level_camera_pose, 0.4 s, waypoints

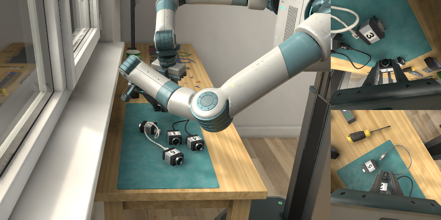R 44 541 1263, 14 97 19, 81 0 -59, 23. L -1 552 1220, 38 76 52, -81 0 59, 44. Base. Camera 611, 1 42 91, 100 -3 0
R511635566514597519581500441023 L500638555538576552419500559044 B500500500

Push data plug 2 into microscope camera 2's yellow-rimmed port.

R514635570 L499638555538576552419500559033
